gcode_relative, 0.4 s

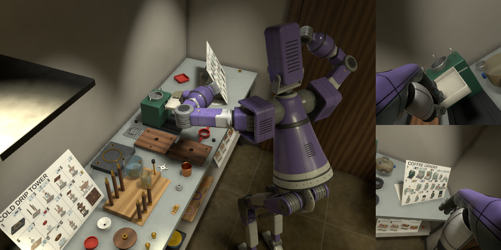R 423 -251 401, 0 0 -100, 99 16 0, 96, tips 15 -12 123, 21 106 124, 4 106 125, -13 107 122. L 551 291 184, 21 21 -96, -68 -67 -30, 0, tips 15 -40 124, 23 -53 126, 6 -53 125, -10 -43 56. Base. Camera -839 984 1313, 69 -35 -64, -45 -89 1

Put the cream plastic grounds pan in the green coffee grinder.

T2 G91 G1 X2.1 Y-2.0 Z-86.8 A0.8 B-0.4 C-2.9 S0.0
